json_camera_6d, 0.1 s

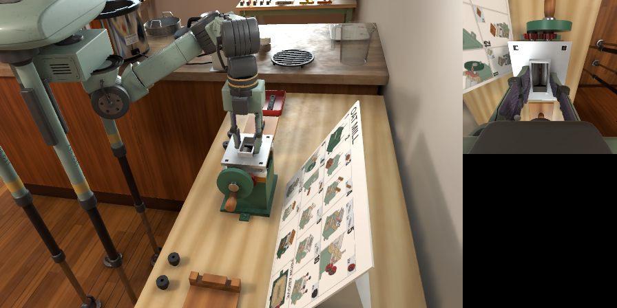R 38 -30 826, 9 80 60, -97 -7 24, 35. Base. Camera 645, -9 -80 -60
{"arm": {"position": [0.038, -0.030, 0.826], "rotation": [-0.234, 0.601, -0.764, -0.968, -0.073, 0.240], "gripper": 0.035}, "base": [0.000, 0.000, 0.000]}

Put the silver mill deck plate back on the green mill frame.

{"arm": {"position": [0.038, -0.028, 0.828], "rotation": [-0.234, 0.601, -0.764, -0.968, -0.072, 0.240], "gripper": 0.023}, "base": [0.000, 0.000, 0.000]}
